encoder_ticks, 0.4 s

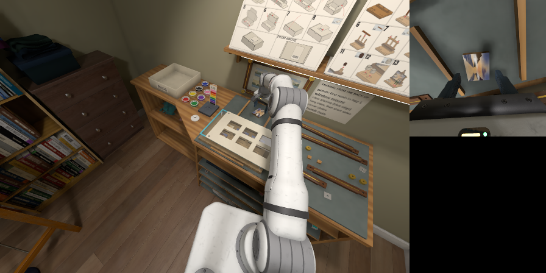R joints -6 63 52 -9 56 43, 820 49 877, 17 -11 -98, 54 84 0, 72. Torso joints 501. Base. Camera -4 172 1526, 59 19 -78, 30 -95 0
1981,2767,2638,1946,2687,2538,72,501,0,0,2048

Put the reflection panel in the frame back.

1982,2768,2640,1948,2681,2536,72,501,0,0,2048
